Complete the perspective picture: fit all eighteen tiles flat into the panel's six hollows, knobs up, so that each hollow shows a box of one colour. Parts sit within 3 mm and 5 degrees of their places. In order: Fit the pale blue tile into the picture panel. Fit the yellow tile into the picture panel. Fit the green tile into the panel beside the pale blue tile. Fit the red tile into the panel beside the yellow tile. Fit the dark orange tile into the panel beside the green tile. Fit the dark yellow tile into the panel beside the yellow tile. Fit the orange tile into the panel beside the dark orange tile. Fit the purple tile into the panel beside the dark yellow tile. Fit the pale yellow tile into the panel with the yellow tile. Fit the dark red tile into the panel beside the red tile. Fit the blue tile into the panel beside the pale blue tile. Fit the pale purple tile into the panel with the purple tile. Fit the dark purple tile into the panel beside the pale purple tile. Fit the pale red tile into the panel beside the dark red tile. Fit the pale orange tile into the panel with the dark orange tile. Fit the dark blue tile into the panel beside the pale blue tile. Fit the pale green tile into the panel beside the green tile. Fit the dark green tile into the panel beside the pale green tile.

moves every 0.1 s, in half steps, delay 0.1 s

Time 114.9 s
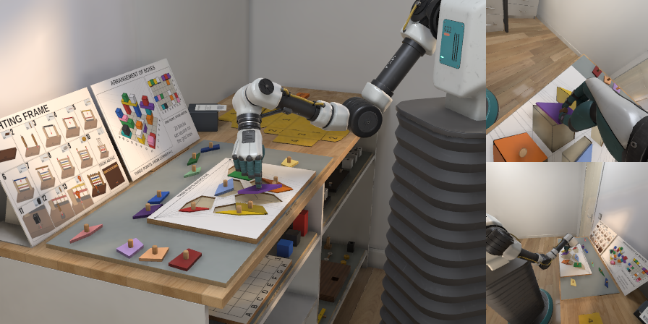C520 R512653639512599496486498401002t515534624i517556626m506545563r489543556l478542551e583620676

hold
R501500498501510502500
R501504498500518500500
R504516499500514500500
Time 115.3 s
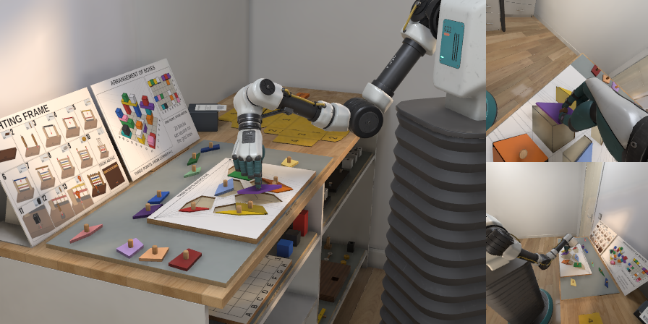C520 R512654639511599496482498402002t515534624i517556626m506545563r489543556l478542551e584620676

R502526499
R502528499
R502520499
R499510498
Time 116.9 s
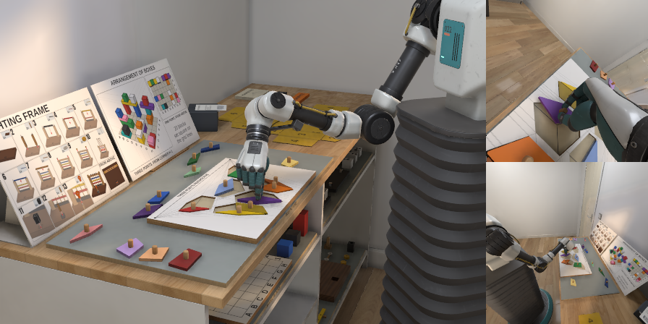C520 R512661638499600496478496402002t517533624i517556626m506545563r489543556l478542551e592625675

R501456498502482493500
R500462500503474491500t499506498i501494497m500500501
R501474502503472491500t499504499i501495498m500500502r500499501l501499501
R501486502502480493500t499503499i500497499m500499503r500499503l501499502
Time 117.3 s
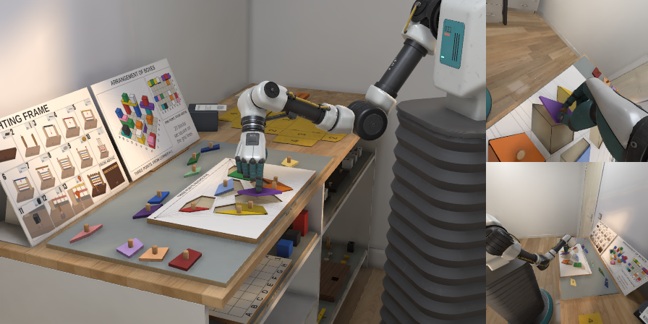C520 R512655638505600498491498400002t517534624i516556625m506545563r489543556l478542551e586622674

Rt500507498i501493498
Rt500508498i501492498r500500501
Rt500508498i501491497m500501499r500501499l500501499
Rm500501498r500501498
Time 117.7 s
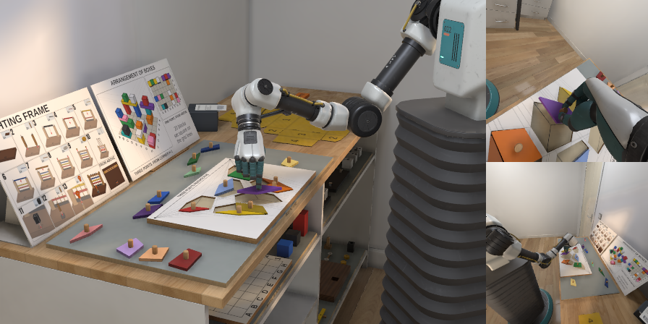C520 R512654638507600499497499400001t516534624i516557626m506544565r490542558l478541553e583619674

Rt500507498i501492497
R502506499498500499500t500506498i501494498
R502522501494498495500t500505498m500499501r500499501l501499501
R502530501494498495500t500506498
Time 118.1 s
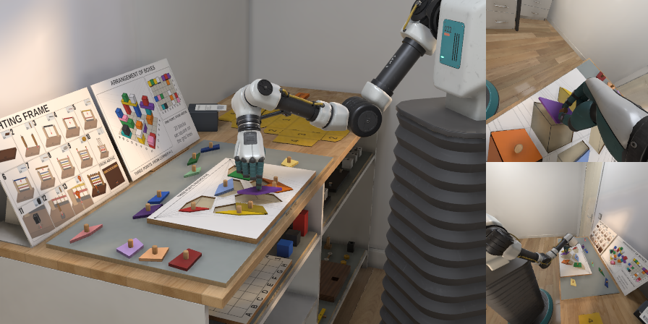C520 R512655638507600498498498400002t516534624i516556626m506545564r490543557l478542552e583619674

R502526501495498497500t500508498i501492498
R501514498t500509498m500500499r500501499l500500499
R499506496m500501499l500501499
R498500494501500504500t499507498
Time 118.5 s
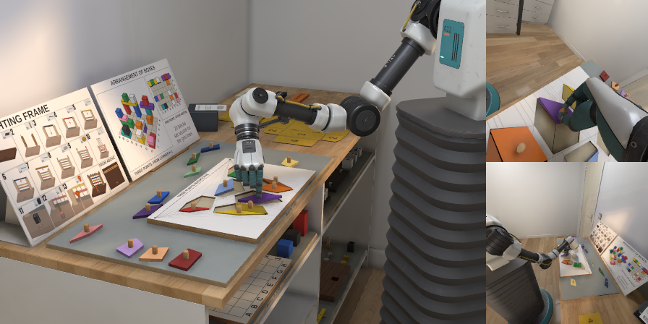C520 R512660639510599495499495400001t516534624i516556626m506544564r490543557l478541552e582619676

R503500497503500510500t499505499i501494498
R508504498502500514500t499503499i501495498m500499502r500499501l501499501
R508506500502500514500t500502499i501496498m500499503r500499503l501499502
R508504498502500512500i501497499m500499504r500499503l501499503
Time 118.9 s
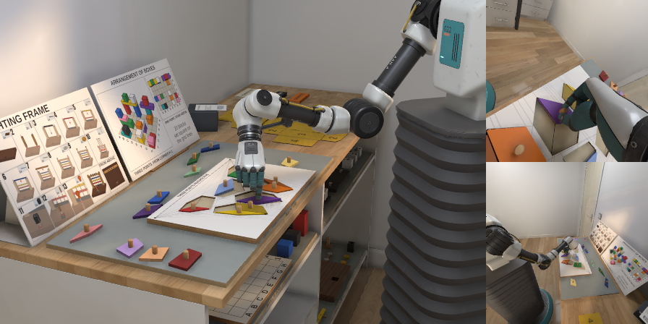C520 R512662638503600496499496400002t515533624i516556626m506544565r490542558l479541552e584621675

R507502496500500508500t500504499m500500503r500499503l500499503
Rt500509498i501493498l500500501
R503500497i501492497m500500498r500500499l500501499
Rt500509497i501492497m500500497r500501497l501501498
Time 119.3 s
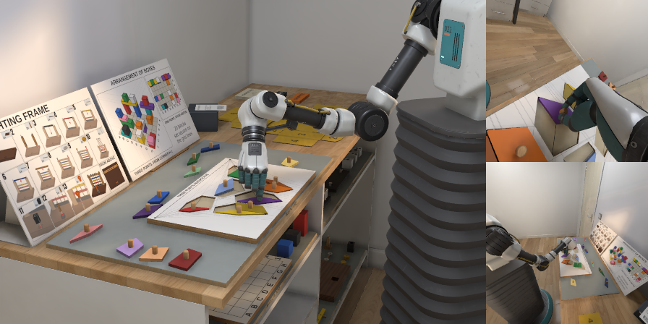C520 R512662638498600496499496400001t516533624i516556626m506544568r490541561l478540555e587623675

Rt500508498m500500497l500501498
Rm500501497r500501497l500501498
Rt500504499i500496499m500500499r500500499l500500499
R501498498t500501500i500501500m500500502r500499501l500499501
Rt500498500i500502500m500500502l500500501
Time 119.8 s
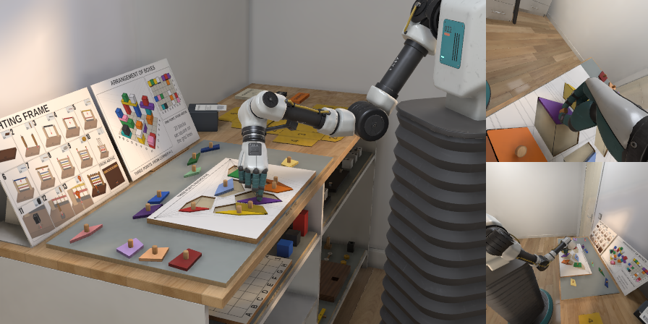C520 R512662638498600496499496400002t515533624i516556625m507545564r490542557l478542552e587623675

Rt500496500i500504500m500500501l500500501
R502488499t500489500i499512500m500500502r500500502l500500502
R502470499t500488500r500500503l501499504
R505458509t499494500m500500502r500500504l500500503
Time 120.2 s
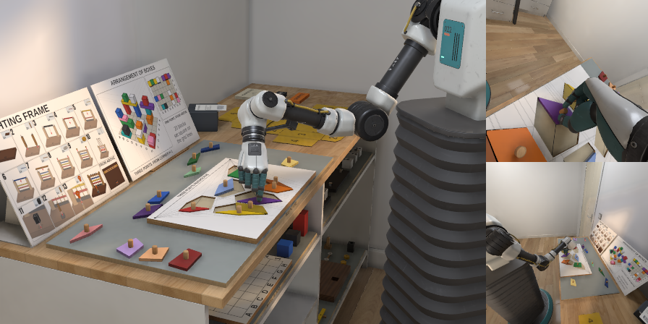C520 R512662638499600496499496400009t515529624i516562626m507544567r490541559l478541554e587623675

R511460524500498500500t499500500m500500502l500500502
R521472548502496499500t500502500m500500502r500500502l500500502
R526486572502494499500t500502500m500500502r500500502
R531496589502492499500m500500502
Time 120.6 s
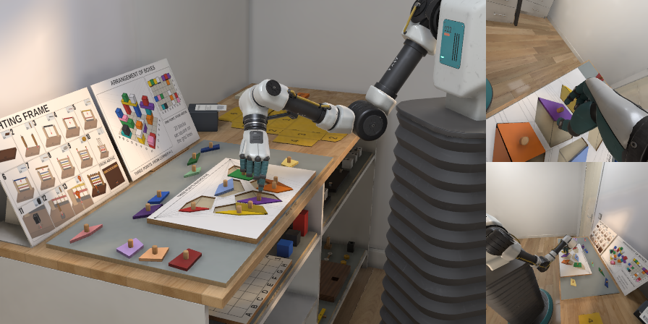C520 R514655643498600497500497400018t515523624i515569626m507544569r490541563l478541557e588623679

R536498600502490499500m500500502r500500502l500499501
R538496604502490499500m500500502r500499501
R538496605501490498500m499500502r500499501l501499501
R538498604501490498500
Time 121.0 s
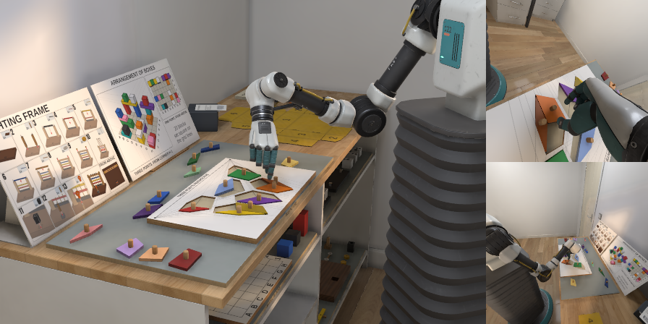C520 R521654663498600498507498400017t515524624i515570626m507544572r490541565l478540559e592625699

R538498605501490498500m500500502
R538498605500490500500
R536496606500490500500
R536496604502490499500
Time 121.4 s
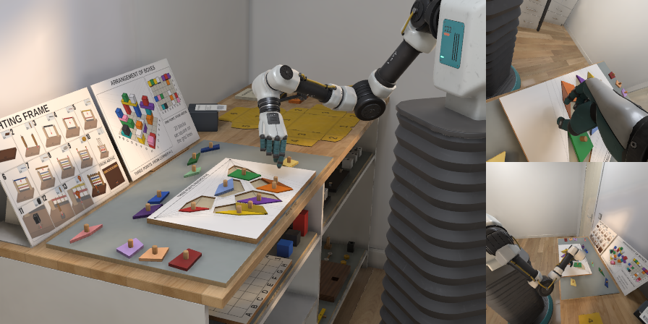C520 R528654685499600499514499401017t515524624i515570626m506544574r490540566l479539560e598619725

R536496604502492499500
R535500596502492499500
R530504585501492498500
R523510564501494498500
